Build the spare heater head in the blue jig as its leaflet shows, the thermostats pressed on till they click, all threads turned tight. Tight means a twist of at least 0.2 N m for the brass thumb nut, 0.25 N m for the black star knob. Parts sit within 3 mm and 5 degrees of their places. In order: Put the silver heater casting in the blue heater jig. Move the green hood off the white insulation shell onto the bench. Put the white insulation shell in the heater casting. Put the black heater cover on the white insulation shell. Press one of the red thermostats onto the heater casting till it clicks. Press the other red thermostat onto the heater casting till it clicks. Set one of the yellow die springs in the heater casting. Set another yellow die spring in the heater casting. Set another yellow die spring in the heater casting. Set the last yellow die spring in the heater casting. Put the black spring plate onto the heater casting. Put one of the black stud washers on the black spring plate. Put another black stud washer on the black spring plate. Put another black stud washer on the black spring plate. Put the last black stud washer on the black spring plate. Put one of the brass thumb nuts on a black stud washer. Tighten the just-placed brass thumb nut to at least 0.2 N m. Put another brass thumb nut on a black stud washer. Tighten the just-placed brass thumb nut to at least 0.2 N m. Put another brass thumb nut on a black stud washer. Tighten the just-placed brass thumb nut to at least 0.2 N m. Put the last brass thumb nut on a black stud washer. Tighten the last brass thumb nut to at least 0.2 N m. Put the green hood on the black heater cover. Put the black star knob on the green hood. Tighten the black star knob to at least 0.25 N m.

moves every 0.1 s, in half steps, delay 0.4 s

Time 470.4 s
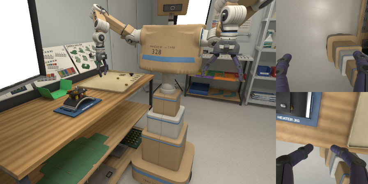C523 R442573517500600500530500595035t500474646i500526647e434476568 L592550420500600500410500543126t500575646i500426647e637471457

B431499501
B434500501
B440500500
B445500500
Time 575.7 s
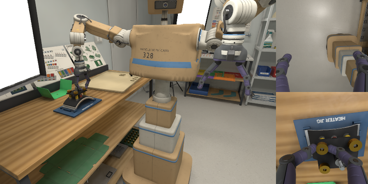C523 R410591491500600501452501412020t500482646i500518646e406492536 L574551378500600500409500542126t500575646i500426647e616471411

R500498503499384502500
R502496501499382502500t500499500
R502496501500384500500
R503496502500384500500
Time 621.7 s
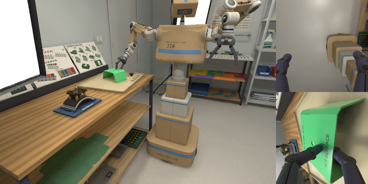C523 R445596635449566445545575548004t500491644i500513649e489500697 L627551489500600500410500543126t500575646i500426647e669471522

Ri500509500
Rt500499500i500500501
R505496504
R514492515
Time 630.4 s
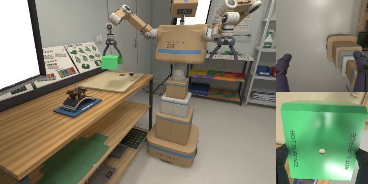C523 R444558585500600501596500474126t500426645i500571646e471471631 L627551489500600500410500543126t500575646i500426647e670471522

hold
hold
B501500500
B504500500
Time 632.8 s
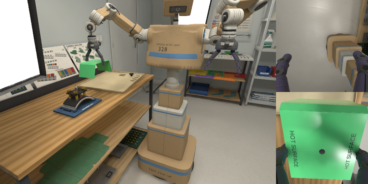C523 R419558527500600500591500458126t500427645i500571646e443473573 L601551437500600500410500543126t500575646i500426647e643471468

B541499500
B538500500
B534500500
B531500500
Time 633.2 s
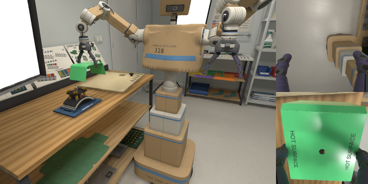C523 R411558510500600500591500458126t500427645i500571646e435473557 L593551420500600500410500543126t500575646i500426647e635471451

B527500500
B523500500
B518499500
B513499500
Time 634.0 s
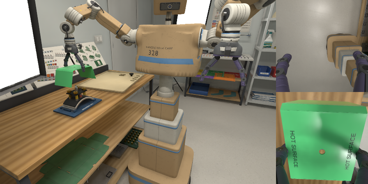C523 R400558487500600500591500458126t500427645i500571646e425472537 L582551397500600500410500543126t500575646i500426647e625471431

hold
hold
R501512498506500499500e503516472 Le492508501
R501532498511502498500e495530459
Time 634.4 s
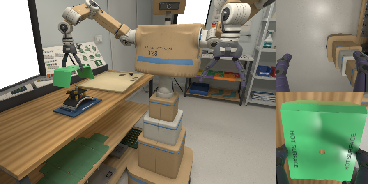C523 R400558487500600500591500458126t500427645i500571646e425473536 L581551397500600500410500543126t500575646i500426647e625471430

R500560500510502500500e483544462
R500576500504500501500
R502586504503500500500
R503574502
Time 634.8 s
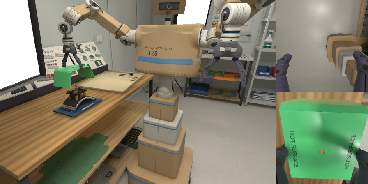C523 R400562486501600504591501458126t500427645i500571646e424476532 L581551397500600501410500543126t500575646i500426647e624472430

R503554502
R503536502
R504514501
hold
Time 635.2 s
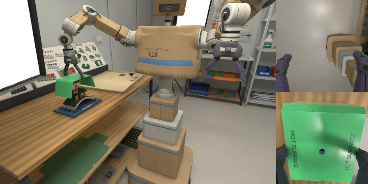C523 R399577486501600507590502457126t500427645i500571646e420484528 L581551397500600500410500543126t500575646i500426647e624472431

hold
hold
hold
R502496504497500500500
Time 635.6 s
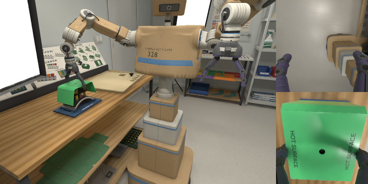C523 R399585486501600507590502457126t500427645i500571646e418487527 L581551397500600500410500543126t500575646i500426647e624472431

R502498504
R502500504
R502500501
R502500501
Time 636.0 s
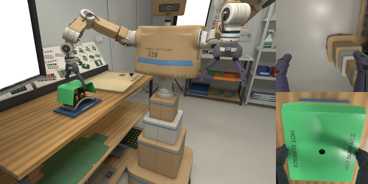C523 R399585486501600506590502457126t500427645i500571646e418487528 L581551397500600500410500543126t500575646i500426647e624472431

R502500501
R502500501
R502502501
R503504502
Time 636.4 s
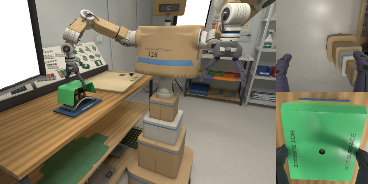C523 R399586487501600505590501457126t500427645i500571646e418488528 L581551397500600500410500543126t500575646i500426647e624472431

R503508502
R502494501
hold
hold
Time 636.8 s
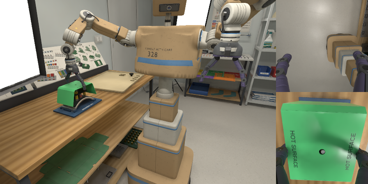C523 R399587486501600505590501457126t500426645i500571646e418489528 L581551397500600500410500543126t500575646i500426647e624472431

hold
hold
hold
R503496502
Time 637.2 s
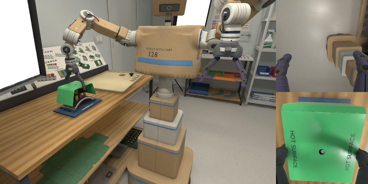C523 R399587486501600505590501457126t500426645i500570646e418488528 L581551397500600500410500543126t500575646i500426647e624472431

R503498502
hold
R503500502
hold
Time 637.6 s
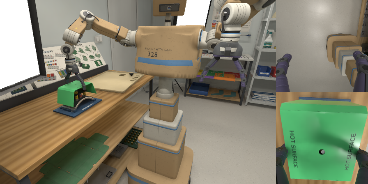C523 R399587486501600505590501457126t500426645i500570646e418488528 L581551397500600500410500543126t500575646i500426647e624472431

R503498502
R502496501
R502494504
hold
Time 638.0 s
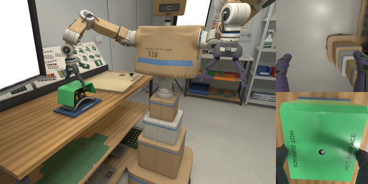C523 R399587486501600505590501457126t500426645i500570646e418489528 L581551397500600500410500543126t500575646i500426647e624472431

R504494501
hold
hold
R502496501
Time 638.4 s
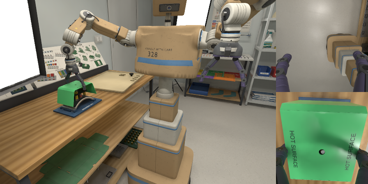C523 R399587487501600505590501457126t500426645i500570646e418488528 L581551397500600500410500543126t500575646i500426647e624472431

R502498501
R502500501
hold
R502500501
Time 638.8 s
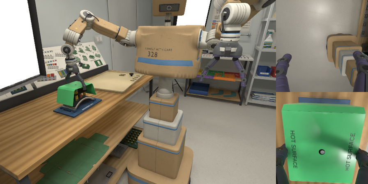C523 R399587486501600505590501457126t500426645i500570646e418488528 L581551397500600500410500543126t500575646i500426647e624472431

R502496501
R500492503
R500492503
R500496503
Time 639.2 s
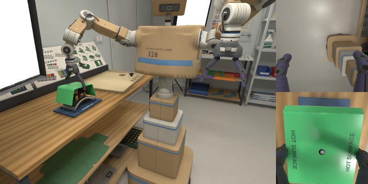C523 R399587486501600505590501457126t500426645i500570646e418489528 L581551397500600500410500543126t500575646i500426647e624472431

R502500501
R502500501
R503500502
R503500502
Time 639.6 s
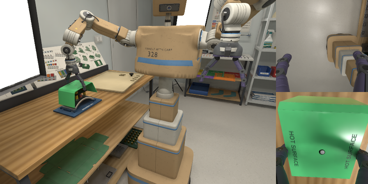C523 R399587486501600505590501457126t500426645i500570646e418489528 L581551397500600500410500543126t500575646i500426647e624472431

R503500502
R502500501500500503500
hold
R503498502
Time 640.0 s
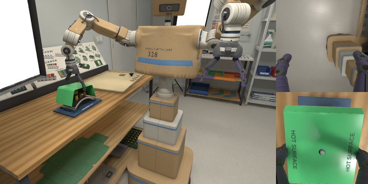C523 R399588486501600505590501457126t500426645i500570646e417489528 L581551397500600500410500543126t500575646i500426647e624472431

R503500502
R502500501
R502500501
R503500502
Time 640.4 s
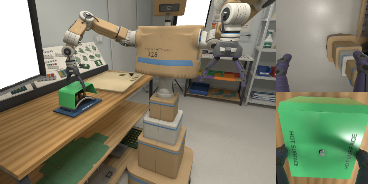C523 R399589486500600506590503457126t500426645i500570646e417490527 L581551397500600500410500543126t500575646i500426647e624472431

R503500502
R503500502
hold
R503500502
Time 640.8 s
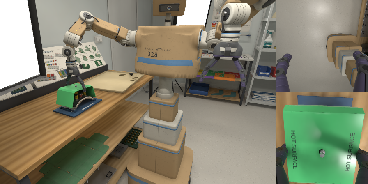C523 R399590486500600506590503457126t500426645i500570646e417490527 L581551397500600500410500543126t500575646i500426647e624472431

hold
R500502503
hold
R502500504500500497500
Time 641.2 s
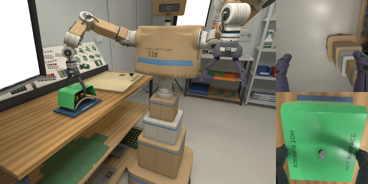C523 R399591486500600505590503457126t500426645i500570646e417490527 L581551397500600500410500543126t500575646i500426647e624472431

hold
R502496501500500500500
hold
hold
hold
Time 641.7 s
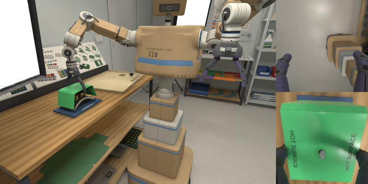C523 R399591486501600505590501457126t500426645i500570646e417491527 L581551397500600500410500543126t500575646i500426647e624472431

hold
Rt500543506i500437500
R500498503t500520505i500469506
Rt500499500i500500501
Rt500498500i500502501
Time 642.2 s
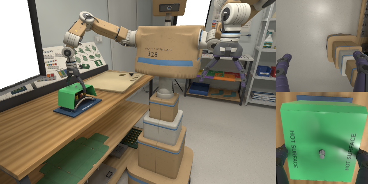C523 R399591486501600505590502457126t500426645i500571646e417491527 L581551397500600500410500543126t500575646i500426647e624472431

Rt500496500i500502501
Rt500492496i500507497
Rt500490494i500509495
Rt500493495i500509494
Rt500498499i500504497
Rt500501501
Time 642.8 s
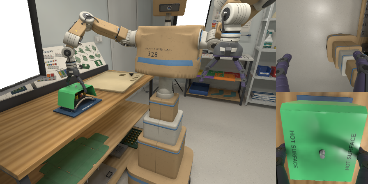C523 R399591486501600505590502457126t500420643i500578644e417491527 L581551397500600500410500543126t500575646i500426647e624472431

Rt500502501i500499501
R504486501i500499501
R503468502
R504446505500496500500
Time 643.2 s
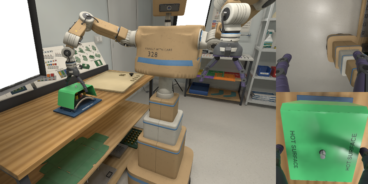C523 R399591486501600505590502457126t500414640i500585640e417491527 L581551397500600500410500543126t500575646i500426647e624472431

R505428506500488500500i500498501
R509428514498472499500t500511506i500488506
R515446526500452497500i500488506
R518468536500438497500t500510505i500489505
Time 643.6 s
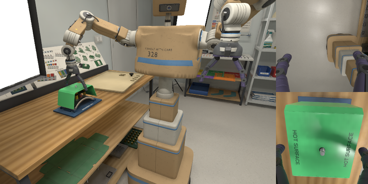C523 R399585487501600505591502458126t500415640i500584641e418487529 L581551397500600500410500543126t500575646i500426647e624472431

R520482540500428497500t500507502i500491502
R521490543500424497500t500505501i500487501
R522494544500422497500t500505500i500488500
R523496542498422496500t500506500i500489500
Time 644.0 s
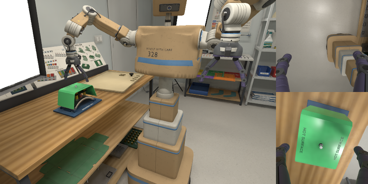C523 R402574492500600504600500494126t500426646i500572646e421480536 L581551397500600500410500543126t500575646i500426647e624472431

R523498542498424496500t500510500i500490500
R521498543498424499500t500509500i500489500
R521498543498424499500t500508500i500489500
R523496542498422499500t500507500i500489500
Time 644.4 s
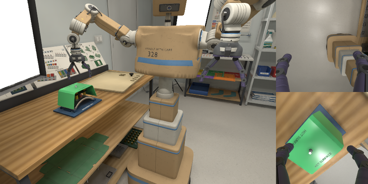C523 R406573501501600502588498548107t500434646i500558647e422478545 L581551397500600500410500543126t500575646i500426647e624472431

R522496541500424500500t500507500i500489500
R522498541500424500500t500508500i500490500
R520498540498428499500t500509500i500495500
R518496533498440499500t500509500i500496500
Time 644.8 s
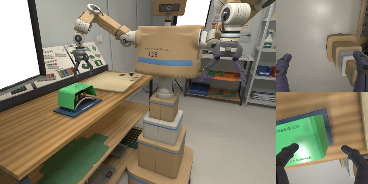C523 R411573509500600501550499587083t500445646i500545647e423477555 L581551397500600500410500543126t500575646i500426647e624472430

R514496525500454500500t500509500
R508498516502474501500t500508500
R504498508500490500500t500502500i500491499
R502496504500498500500t500512498i500477495
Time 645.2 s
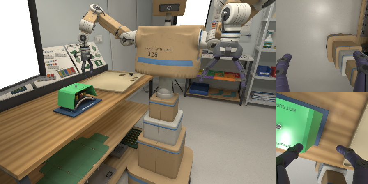C523 R414573516500600500504500600065t500456646i500538647e425477563 L581551397500600500410500543126t500575646i500426647e624472430

R502496501t500506499i500493499
Rt500501500i500507501
Ri500514502 B498500500
B493500500
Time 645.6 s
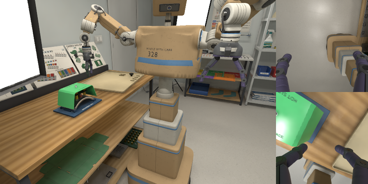C523 R415573517500600500496500600050t500462646i500529646e426476565 L581551397500600500410500543126t500575646i500426647e624472430

B486500500
B478500500
B470500500
B463500499
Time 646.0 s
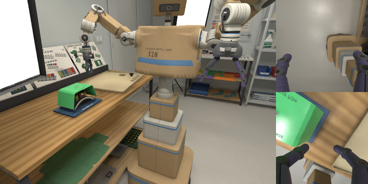C523 R415574518500600500496500600054t500464646i500535646e427476566 L582551397500600501410500543126t500575646i500426647e625472432

B457500499
B451500500
B445500500
B440500499
